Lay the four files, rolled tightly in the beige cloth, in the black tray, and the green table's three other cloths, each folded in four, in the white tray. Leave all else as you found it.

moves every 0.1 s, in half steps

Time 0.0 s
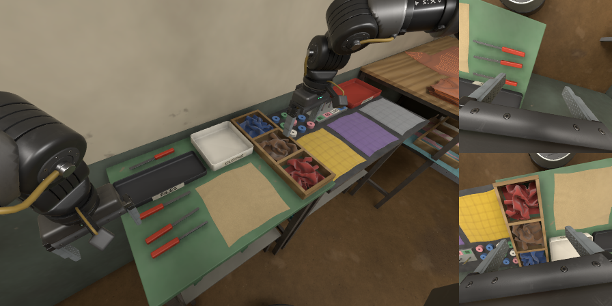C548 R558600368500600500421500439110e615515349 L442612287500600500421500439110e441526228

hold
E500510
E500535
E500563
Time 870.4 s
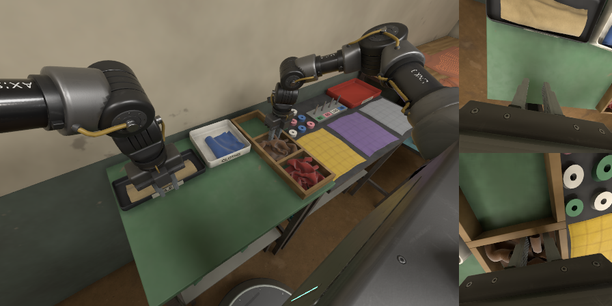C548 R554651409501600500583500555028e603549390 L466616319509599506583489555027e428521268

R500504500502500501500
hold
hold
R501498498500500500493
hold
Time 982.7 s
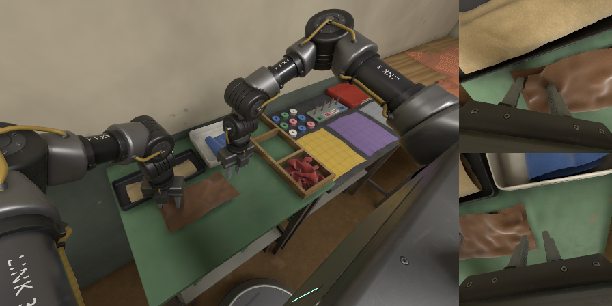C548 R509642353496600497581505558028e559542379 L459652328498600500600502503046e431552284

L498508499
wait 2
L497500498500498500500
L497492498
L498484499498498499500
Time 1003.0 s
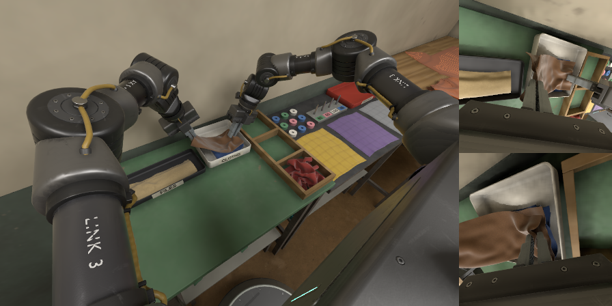C548 R507644402464591480578541547008e585555389 L473625381526592529581463546003e452549299

R492508495502502501500 L493492496499500502500
R495502497 L497496498
hold
hold
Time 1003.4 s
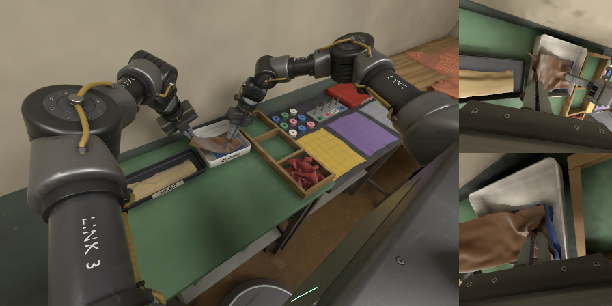C548 R506645401463591481578541547008e584555389 L472624381526592528581464546003e452548299

R500500500
hold
R502504501 L506500502
R503506502498498499500 L513502506
R502508504 L516502508
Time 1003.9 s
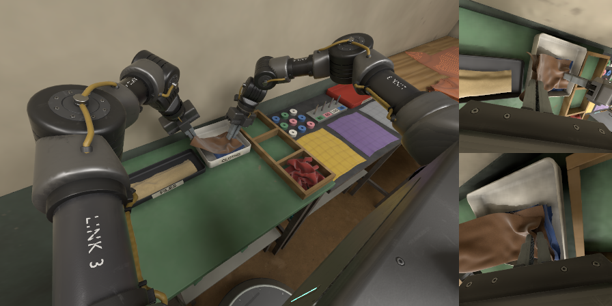C548 R506645401464591480578541547008e584556388 L473624381526592528581464546003e453549299

R501510506 L515502510
L513502506
hold
hold
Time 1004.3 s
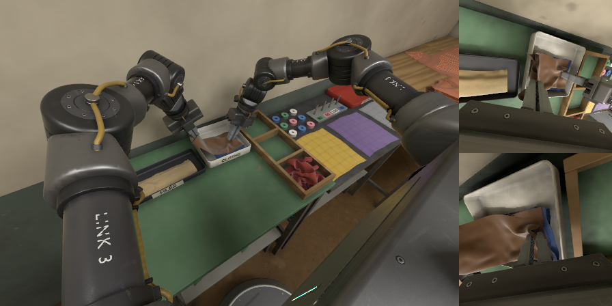C548 R507647402464591480578541547008e583557388 L475625382526593528581464546003e455549301

L498498499
R500500500500500500510
hold
R503500499500500500511 L500500500
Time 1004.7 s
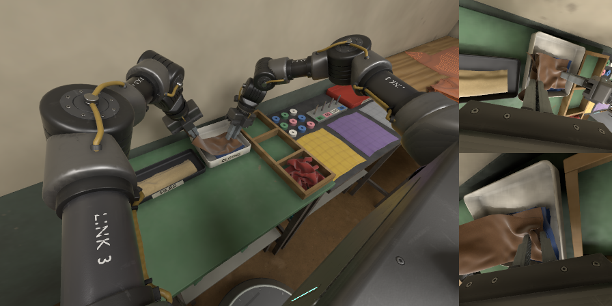C548 R507647402464591480578541547019e583557388 L475625382526592528581464546003e455549301

R503500499
hold
R502500501502500501500
R502500501
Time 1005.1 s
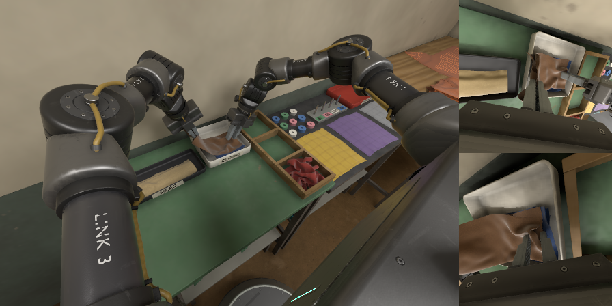C548 R507647402464591481578541548019e584557388 L475625382526592528581464546003e455549301

R503500502
R503498502
R503496502
R505492503
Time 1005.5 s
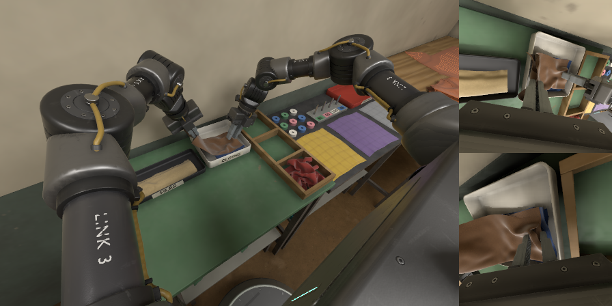C548 R508646403463591481578541548019e584557389 L475625382526592528581464546003e455549301

R510486504
R513478506
R518464509
R524450511501500498500
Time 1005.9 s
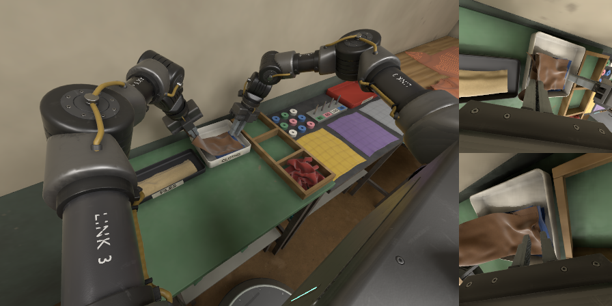C548 R511641404463591481578541548019e587554389 L475625382526592528581464546003e455549301

R532436513
R534426514502500497500
R531432515
R522448510502500497500
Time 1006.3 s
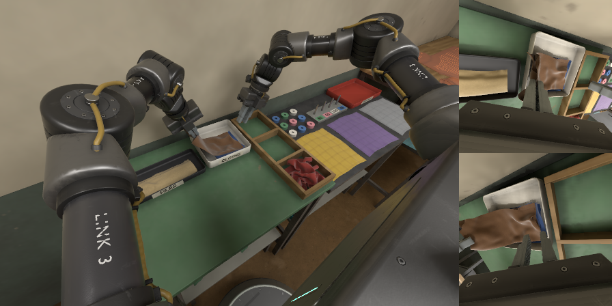C548 R518627407465592482579539548019e594544389 L475625382526592528581464546003e455549301

R513472506
hold
hold
R500500500
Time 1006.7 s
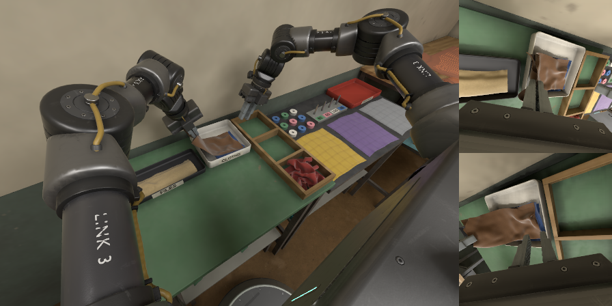C548 R519624408466592483579538548019e595542388 L475625382526592528581464546003e455549301

hold
R503498502 L508498503
R507496504 L516496508502500501500
R515494507498500499500 L528492516503498502500
R518492509 L538490522503498502500
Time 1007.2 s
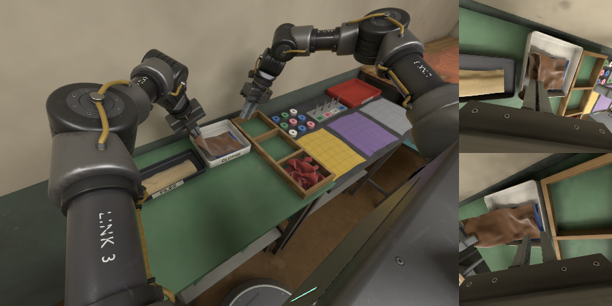C548 R520624409466592482579538548019e596541388 L478624384525592529581464546003e457549302

R516492508 L544492524505498503500
R513494506 L543494522505498503500
L538500522505498503500
L536504521506498502500
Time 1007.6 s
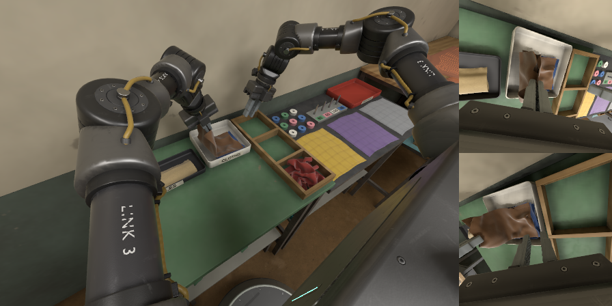C548 R523622410466592482579538548019e598541388 L487623389523592532581464546003e464549305

R500500500 L535512520510498499500
L535516520511498498500
L531518518509498496500
L530518517509498496500
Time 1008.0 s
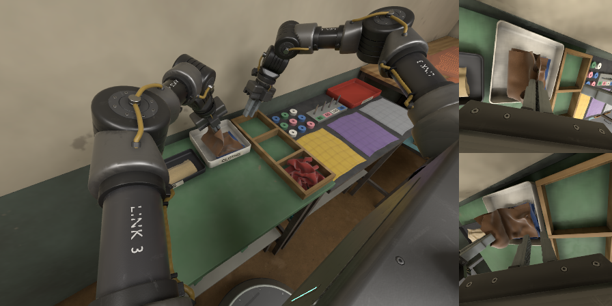C548 R523623410466592482579538548019e597541388 L495626393523589539580460545003e467553306

L526520514507498497500
L525522513507498497500
L524522511505498496500
L521522511
